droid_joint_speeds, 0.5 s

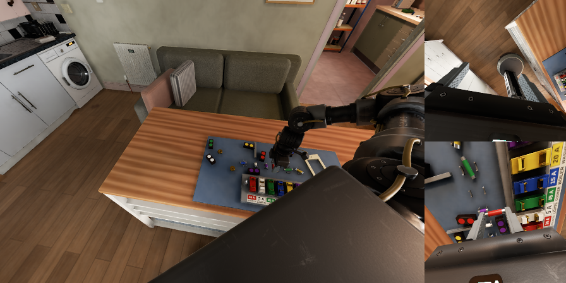R joints 70 78 -104 116 -60 -18 72, 321 -487 91, 0 0 -100, -78 62 0, 42. L joints -20 147 26 92 -79 51 122, 462 432 568, 0 0 -100, 0 -100 0, 110. Torso joints 869. Base. Head -29 50. Camera 117 -37 740, 57 -31 -76, -48 -88 0

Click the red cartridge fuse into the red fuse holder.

[0.10, -0.43, -0.12, 0.46, -0.25, -0.29, 0.90, 0.71, 0.01, 0.00, 0.00, 0.01, 0.00, 0.00, 0.00, 0.00, 0.000, 0.000, 0.000, 0.000, 0.00, 0.00]
